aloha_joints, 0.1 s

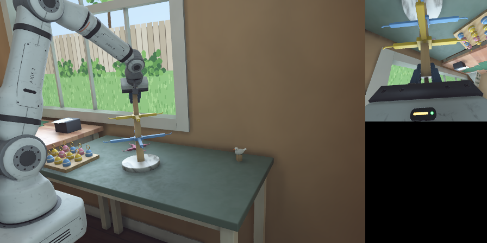R joints 5 13 108 48 41 -82, 626 62 313, 46 45 -77, -70 71 0, 21. Torso joints 415. Camera -278 -691 487, 84 48 -24, 48 -88 -5
[0.082, 0.234, 1.887, 0.844, 0.708, -1.433, 0.19, 0.415]

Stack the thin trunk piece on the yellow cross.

[0.082, 0.235, 1.887, 0.845, 0.707, -1.434, 0.44, 0.415]
